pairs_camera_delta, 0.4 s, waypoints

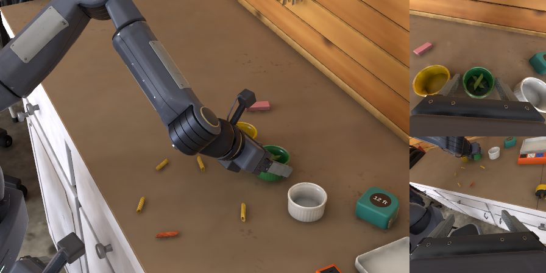R -161 209 921, 30 10 95, 79 53 -31, 110. L 127 42 1317, 65 24 73, 56 50 -66, 82. Camera 861, -1 -80 -60

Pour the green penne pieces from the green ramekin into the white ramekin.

R: position x=-1 y=+0 z=+0 rotation rx=+0.0 ry=+0.0 rz=+0.0 | L: position x=+3 y=+2 z=+4 rotation rx=+0.0 ry=+0.5 rz=+0.3 grip=-40
